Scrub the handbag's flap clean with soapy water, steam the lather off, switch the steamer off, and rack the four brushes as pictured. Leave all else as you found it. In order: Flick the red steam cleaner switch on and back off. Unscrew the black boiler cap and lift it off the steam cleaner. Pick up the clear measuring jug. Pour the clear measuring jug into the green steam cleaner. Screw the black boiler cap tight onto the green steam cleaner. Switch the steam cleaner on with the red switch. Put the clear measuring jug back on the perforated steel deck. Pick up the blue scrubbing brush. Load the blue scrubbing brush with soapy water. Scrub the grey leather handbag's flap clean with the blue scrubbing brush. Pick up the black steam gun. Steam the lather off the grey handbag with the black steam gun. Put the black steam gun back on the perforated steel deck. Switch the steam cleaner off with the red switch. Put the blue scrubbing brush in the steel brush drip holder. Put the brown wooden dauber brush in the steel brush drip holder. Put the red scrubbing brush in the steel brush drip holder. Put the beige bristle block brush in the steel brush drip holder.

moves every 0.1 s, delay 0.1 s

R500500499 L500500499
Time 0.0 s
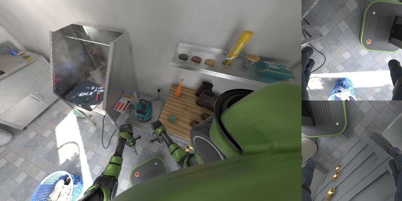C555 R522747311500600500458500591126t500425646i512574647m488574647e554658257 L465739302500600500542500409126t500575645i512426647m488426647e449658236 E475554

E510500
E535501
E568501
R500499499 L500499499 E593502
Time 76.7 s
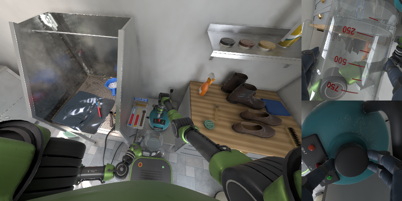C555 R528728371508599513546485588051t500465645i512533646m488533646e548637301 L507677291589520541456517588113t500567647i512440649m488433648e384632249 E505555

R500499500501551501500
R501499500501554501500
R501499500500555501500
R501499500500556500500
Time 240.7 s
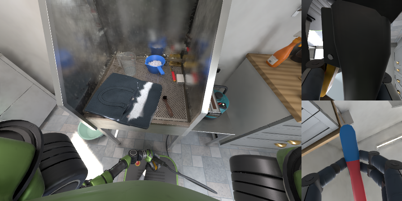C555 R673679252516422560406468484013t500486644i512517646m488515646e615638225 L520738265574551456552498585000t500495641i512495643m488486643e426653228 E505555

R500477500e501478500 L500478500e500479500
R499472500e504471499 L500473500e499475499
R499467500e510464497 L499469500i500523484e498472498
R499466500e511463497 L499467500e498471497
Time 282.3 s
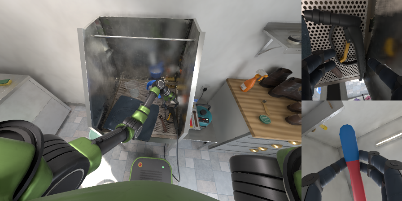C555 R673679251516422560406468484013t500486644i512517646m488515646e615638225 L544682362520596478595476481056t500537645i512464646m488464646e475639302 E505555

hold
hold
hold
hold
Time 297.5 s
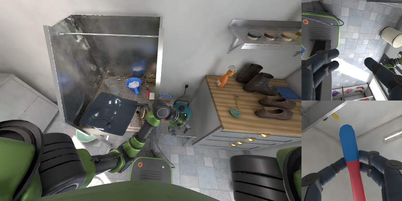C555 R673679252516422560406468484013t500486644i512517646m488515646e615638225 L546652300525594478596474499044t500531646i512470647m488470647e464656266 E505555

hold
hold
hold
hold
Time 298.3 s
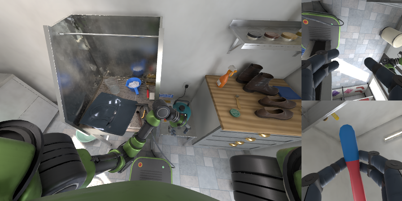C555 R673679252516422560406468484013t500486644i512517646m488515646e615638225 L546652300525594478596474499044t500531646i512470647m488470647e464656266 E505555

hold
hold
hold
hold
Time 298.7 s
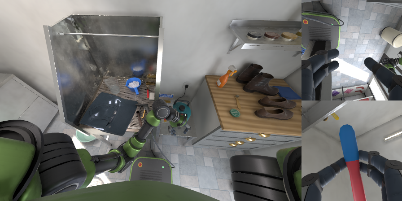C555 R673679252516422560406468484013t500486644i512517646m488515646e615638225 L546652300525594478596474499044t500531646i512470647m488470647e464656266 E505555

hold
hold
hold
hold
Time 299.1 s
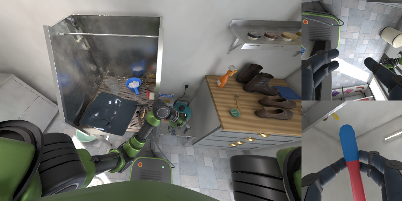C555 R673679252516422560406468484013t500486644i512517646m488515646e615638225 L546652300525594478596474499044t500531646i512470647m488470647e464656266 E505555

hold
hold
hold
hold
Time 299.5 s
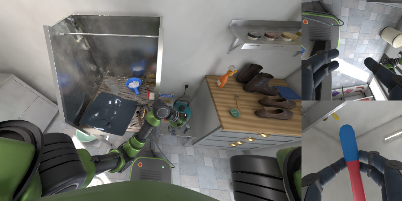C555 R673679252516422560406468484013t500486644i512517646m488515646e615638225 L546652300525594478596474499044t500531646i512470647m488470647e464656266 E505555

hold
hold
hold
hold
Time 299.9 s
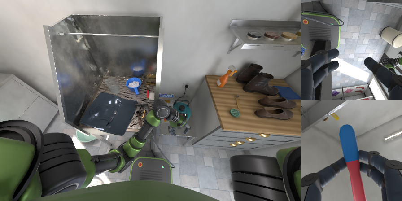C555 R673679252516422560406468484013t500486644i512517646m488515646e615638225 L546652300525594478596474499044t500531646i512470647m488470647e464656266 E505555

hold
hold
hold
hold
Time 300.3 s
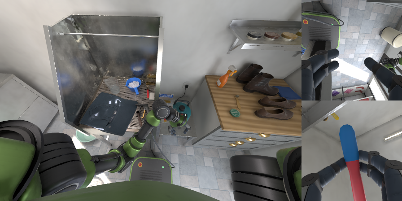C555 R673679252516422560406468484013t500486644i512517646m488515646e615638225 L546652300525594478596474499044t500531646i512470647m488470647e464656266 E505555

hold
hold
hold
hold
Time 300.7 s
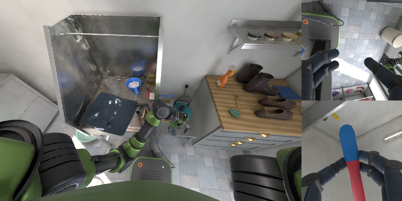C555 R673679252516422560406468484013t500486644i512517646m488515646e615638225 L546652300525594478596474499044t500531646i512470647m488470647e464656266 E505555

hold
hold
hold
hold
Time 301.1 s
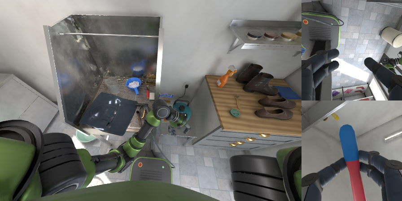C555 R673679252516422560406468484013t500486644i512517646m488515646e615638225 L546652300525594478596474499044t500531646i512470647m488470647e464656266 E505555

B497496500
B490487502
B481475503
B477469504
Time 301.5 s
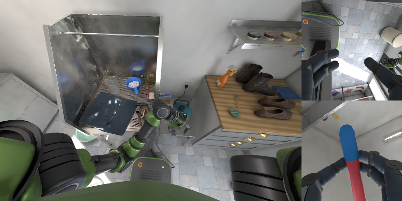C555 R674678250516422560406469484013t500486644i512517646m488515646e617638223 L547652299526594477596473499044t500531646i512470647m488470647e466656264 E505555

B479473503
B488484502
B492492500
L491500507 B487489500
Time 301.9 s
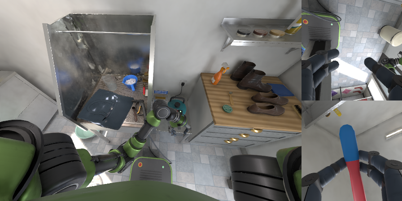C555 R671681253517421560407468484013t500486644i512517646m488515646e612638228 L545652301525595479597475499044t500531646i512470647m488470647e461656269 E505555

B475479500
B465470500
B460465500
B461465500
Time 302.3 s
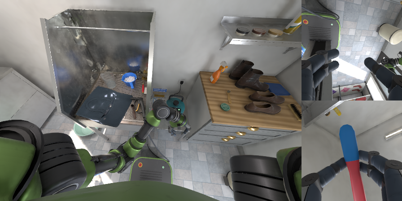C555 R674679250516422560406469484013t500486644i512517646m488515646e616638224 L547652299526594478596473499044t500531646i512470647m488470647e465656265 E505555

B468471500
B479481500
B491492500
B493495500
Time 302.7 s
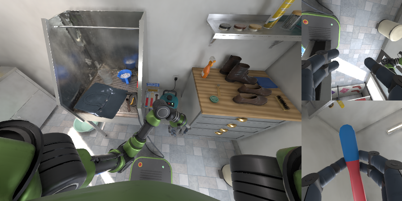C555 R672680253516422560407468484013t500486644i512517646m488515646e614637227 L545652301525594478597474499044t500531646i512470647m488470647e462656269 E505555

B484490499
B470479499
B459471499
B452466499
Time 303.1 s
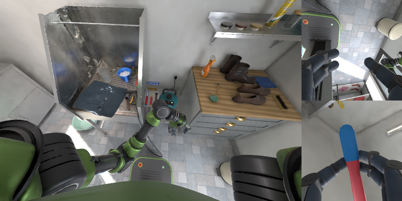C556 R674678249516422560406469484013t500486644i512517646m488515646e619638218 L547652298526594477596473499044t500531646i512470647m488470647e468656260 E505555

B450466499
B453467499
B460472499
B469479499
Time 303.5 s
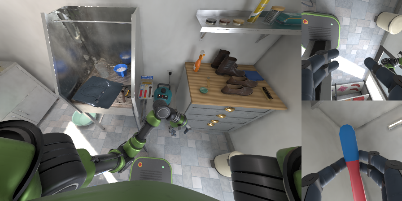C555 R672680253516422560407468484013t500486644i512517646m488515646e615638225 L546652301525594478597474499044t500531646i512470647m488470647e464656266 E505555

B481487499
B492495500
hold
hold
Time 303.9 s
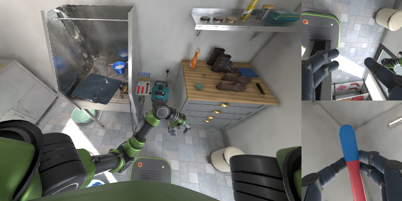C555 R672680252516422560406468484013t500486644i512517646m488515646e614638226 L545652301525594478597474499044t500531646i512470647m488470647e463656268 E505555

hold
hold
hold
hold
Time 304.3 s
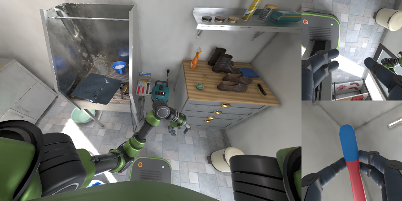C555 R673679252516422560406468484013t500486644i512517646m488515646e615638225 L546652300525594478597474499044t500531646i512470647m488470647e464656266 E505555

hold
hold
hold
hold
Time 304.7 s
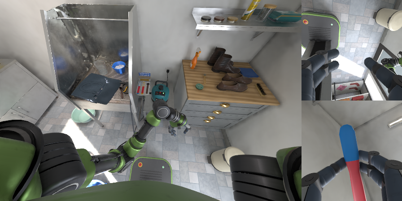C555 R673679252516422560406468484013t500486644i512517646m488515646e615638225 L546652300525594478596474499044t500531646i512470647m488470647e464656267 E505555

hold
hold
hold
Rt500517492i500483493m500485494
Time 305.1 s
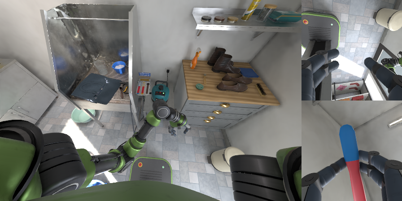C555 R673679252516422560406468484013t500486644i512517646m488515646e615638225 L546652300525594478596474499044t500531646i512470647m488470647e464656267 E505555

hold
hold
hold
hold
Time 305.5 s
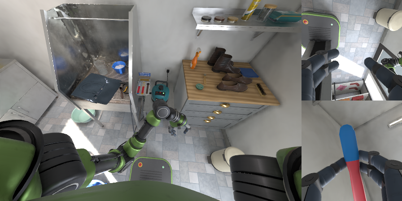C555 R673679252516422560406468484013t500486644i512517646m488515646e615638225 L546652300525594478596474499044t500531646i512470647m488470647e464656266 E505555

hold
hold
hold
hold
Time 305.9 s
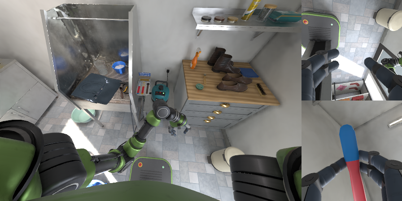C555 R673679252516422560406468484013t500486644i512517646m488515646e615638225 L546652300525594478596474499044t500531646i512470647m488470647e464656267 E505555

hold
hold
hold
hold
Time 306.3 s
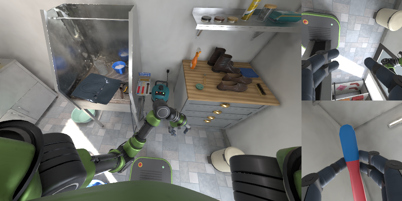C555 R673679252516422560406468484013t500486644i512517646m488515646e615638225 L546652300525594478596474499044t500531646i512470647m488470647e464656267 E505555

hold
hold
hold
hold
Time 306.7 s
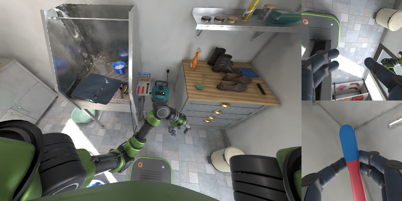C555 R673679252516422560406468484013t500486644i512517646m488515646e615638225 L546652300525594478596474499044t500531646i512470647m488470647e464656267 E505555

hold
hold
hold
hold
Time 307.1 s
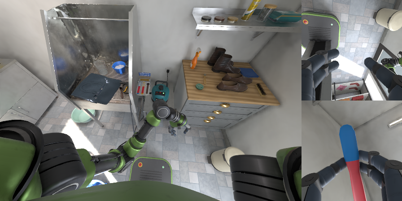C555 R673679252516422560406468484013t500486644i512517646m488515646e615638225 L546652300525594478596474499044t500531646i512470647m488470647e464656267 E505555

R477509506497496501500 L490505504500497502500
R455518513494491502500 L482511509500495504500
R436524519491488503500 L476516513499493505500
R430524521491487503500t500518491i500482492m500484493 L474517515499493506500
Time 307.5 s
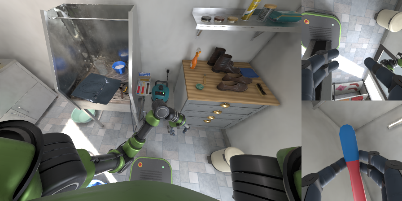C555 R665683254514424564408466481013t500486644i512517646m488515646e615637223 L543654302524595478597476502044t500531646i512470647m488470647e462657265 E505555

R427522522491487502500t500521490i500480491m500482492 L474517516499492507500
R426519522492488501500t500524488i500478490m500480491 L474517516500492508500
R426516522493489500500t500525487i500477489m500479490 L475517517500492509500
R425512522495490499500 L475517517500493509500
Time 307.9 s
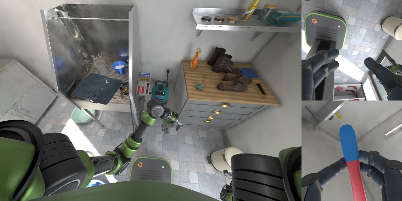C555 R641691262508432573412461472013t500486644i512517646m488515646e615636219 L535660308518596479598484511044t500531646i512470647m488470647e459657264 E505555

R424509522497491498500 L475517517499492510500
R423506523498492496500 L474516517499492510500
R424504524499493495500 L474516517499492510500
R424502525500494495500 L474516517499493509500
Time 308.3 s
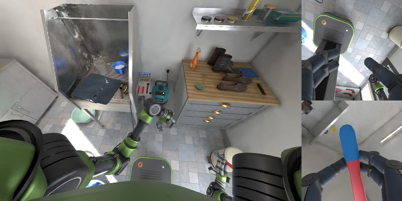C555 R617694270499434575415461465013t500486644i512517646m488515646e610639217 L526666314509597479598495520044t500531646i512470647m488470647e458657264 E505555

R424500525501495494500 L475516517500493509500
R425499526501495494500 L475517517500492509500
R426497527502496493500 L474516516500492509500
R428496527502496493500 L475515515499492509500
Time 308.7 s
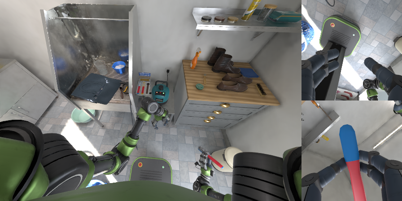C555 R589695280490434575414467460013t500486644i512517646m488515646e603644217 L517672320500598479595507530044t500531646i512470647m488470647e457657264 E505555

R438495523502497493500 L482511511
R451496519502497494500t500522489i500479490m500481491
R460496515501497495500t500524487i500477489m500479490
R465497513501497495500t500522489i500478490m500480491e477507493
